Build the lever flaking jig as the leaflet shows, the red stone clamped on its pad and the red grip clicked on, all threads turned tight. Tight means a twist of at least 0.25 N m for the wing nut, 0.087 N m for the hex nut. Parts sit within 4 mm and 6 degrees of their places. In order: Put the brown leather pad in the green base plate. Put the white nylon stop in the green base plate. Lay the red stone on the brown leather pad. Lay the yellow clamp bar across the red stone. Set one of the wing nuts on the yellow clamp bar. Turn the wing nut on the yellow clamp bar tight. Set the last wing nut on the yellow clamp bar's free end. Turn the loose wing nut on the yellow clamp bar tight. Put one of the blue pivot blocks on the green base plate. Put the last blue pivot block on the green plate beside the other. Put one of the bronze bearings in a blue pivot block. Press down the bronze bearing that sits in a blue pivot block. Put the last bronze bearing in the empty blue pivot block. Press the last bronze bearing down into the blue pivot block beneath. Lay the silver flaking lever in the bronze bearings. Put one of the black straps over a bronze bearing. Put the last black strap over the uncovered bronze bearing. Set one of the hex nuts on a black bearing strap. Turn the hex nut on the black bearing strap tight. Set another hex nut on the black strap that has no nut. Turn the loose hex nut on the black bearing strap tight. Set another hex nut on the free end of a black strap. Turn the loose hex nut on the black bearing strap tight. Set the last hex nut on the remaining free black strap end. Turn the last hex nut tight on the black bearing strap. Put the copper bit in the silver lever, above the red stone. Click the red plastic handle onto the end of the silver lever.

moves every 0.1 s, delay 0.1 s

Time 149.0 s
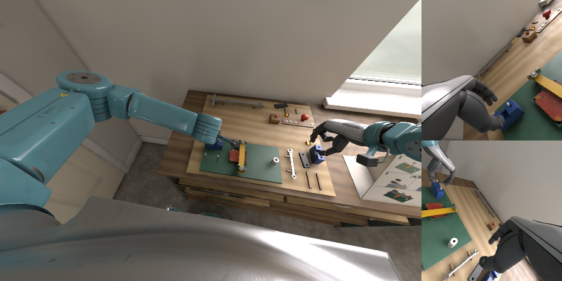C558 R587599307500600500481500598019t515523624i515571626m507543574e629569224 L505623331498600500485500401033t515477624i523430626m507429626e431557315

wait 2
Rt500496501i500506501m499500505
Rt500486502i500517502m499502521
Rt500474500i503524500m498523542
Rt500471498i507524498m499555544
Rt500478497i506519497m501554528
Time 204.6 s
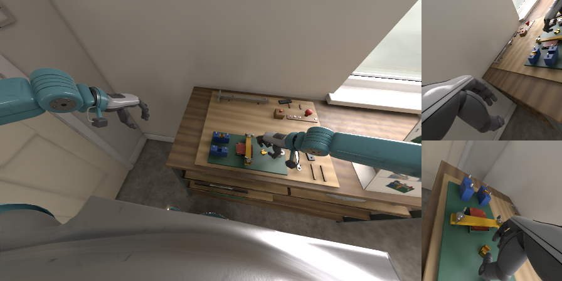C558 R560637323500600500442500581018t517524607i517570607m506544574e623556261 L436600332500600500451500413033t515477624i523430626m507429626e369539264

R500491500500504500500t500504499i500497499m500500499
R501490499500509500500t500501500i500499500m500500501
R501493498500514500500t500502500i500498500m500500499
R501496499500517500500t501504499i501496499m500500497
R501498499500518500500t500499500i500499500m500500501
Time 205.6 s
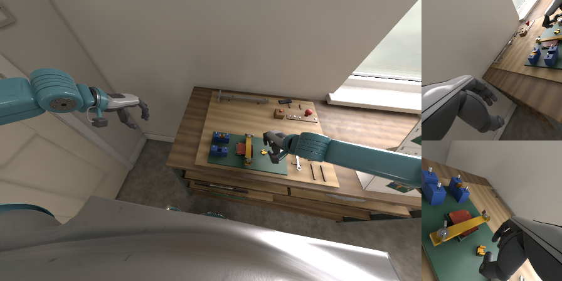C558 R561633322500600500491500600015t517526607i517568608m506544574e622563259 L436600332500600500451500413033t515477624i523430626m507429626e369539264

R500501498500519500500
R501500499500519500500
R501500498500519500500
R501500499500519499500
R500501498500519499500e489508510
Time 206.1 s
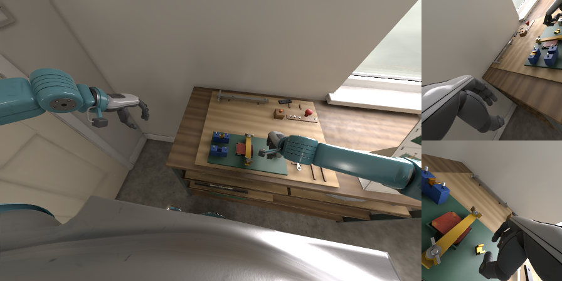C558 R561633321500600500526501596015t517526607i517568608m506544574e617569262 L436600332500600500451500413033t515477624i523430626m507429626e369539265

R501500499500519500500
R501500499500519500500
R501500498500519500500
R501500498500519499500
R501500499500519499500
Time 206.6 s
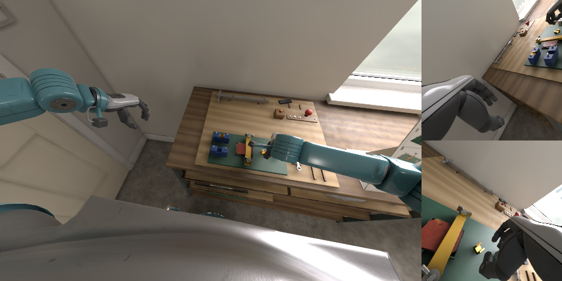C558 R562633320499600500555500583015t517526607i517568608m506544574e613572265 L436600332500600500451500413033t515477624i523430626m507429626e369539265

R500501499500519500500e487507509
R501500499500518500500
R501499499500516500500
R501500499500512500500
R500501499500507500500
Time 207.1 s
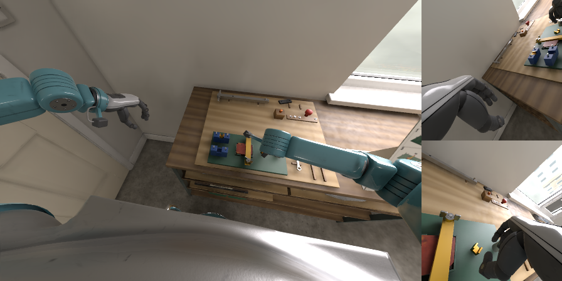C558 R562633320499600500580500560015t517526607i517568608m506544574e606577269 L436600332500600500451500413033t515477624i523430626m507429626e369539265

hold
hold
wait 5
R498503503500501500500
R497507506
R496512507500502499500
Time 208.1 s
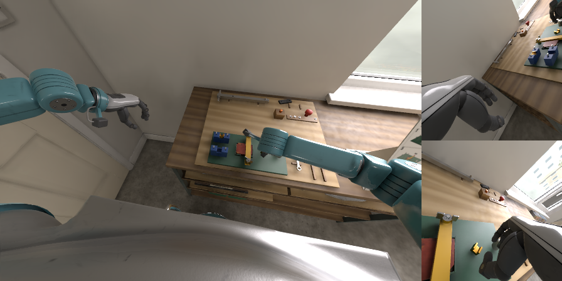C558 R562634320500600500581500558015t517526607i517568608m506544574e605577269 L436600332500600500451500413033t515477624i523430626m507429626e369539265

R496516507
R497518505
R499518502
R500515500
R500511500
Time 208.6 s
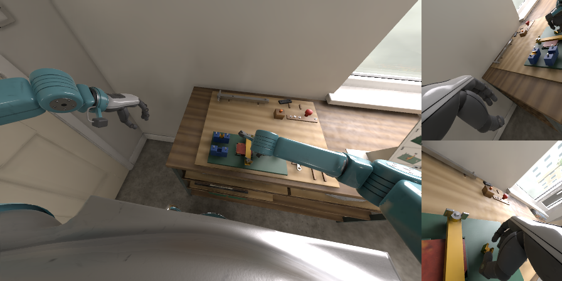C558 R560643323500600500582500557015t517526607i517568608m506544574e600582270 L436600332500600500451500413033t515477624i523430626m507429626e369539265

R500506500
hold
hold
Rt500503500i500497500
Rt500505500i500495500
Ri500495500
